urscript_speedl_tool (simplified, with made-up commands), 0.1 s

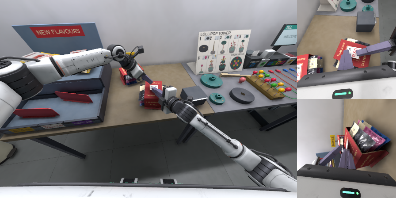R 34 411 428, -44 32 84, -1 93 -36, 0. L 11 389 477, 56 79 26, 42 0 -91, 0. Base. Camera 1281, 0 76 65, 100 0 0

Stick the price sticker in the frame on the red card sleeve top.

right: speedl(in_tool([0.001, 0.006, 0.000, 0.00, 0.00, 0.00]), a=5)
right: rq_move(255)
left: speedl(in_tool([-0.003, 0.027, 0.091, 0.00, 0.00, 0.00]), a=5)
left: rq_move(254)
set_base([0.000, 0.000, 0.00])
